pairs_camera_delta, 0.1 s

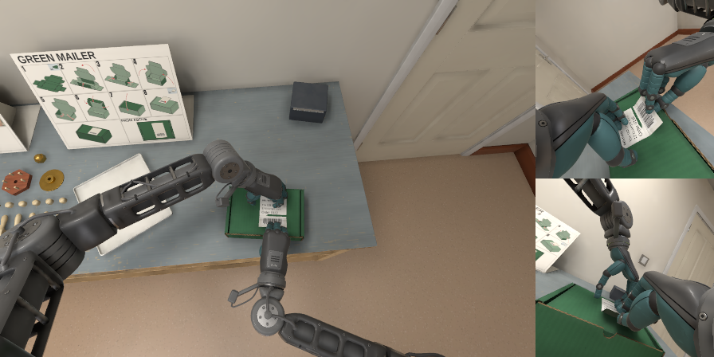R 9 129 706, 2 -35 94, 19 -92 -35, 0, tips 15 40 124, 17 51 125, 6 45 63, -10 43 56. L -8 68 737, -9 44 89, -100 -4 -7, 46, tips 15 -15 124, 21 -77 125, 4 -75 124, -13 -77 121. Base. Head 0 69. Camera 1617, 0 -36 -93

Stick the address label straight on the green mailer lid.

R: position x=-1 y=+1 z=+0 rotation rx=-0.1 ry=+0.0 rz=+0.0 thumb thumb_x=+0 thumb_y=-2 thumb_z=+0 index index_x=-1 index_y=+2 index_z=+0 middle middle_x=+0 middle_y=+0 middle_z=+0 ring ring_x=+0 ring_y=+0 ring_z=+1 | L: position x=-3 y=+4 z=+9 rotation rx=-0.4 ry=-1.1 rz=+0.2 grip=+5 thumb thumb_x=+0 thumb_y=-1 thumb_z=+0 index index_x=-1 index_y=-2 index_z=+0 middle middle_x=-2 middle_y=-7 middle_z=+3 ring ring_x=-1 ring_y=-4 ring_z=+1 | base forward=+0 left=+0 turn_left=+0.0 | head pan=+0.2 tilt=+0.0
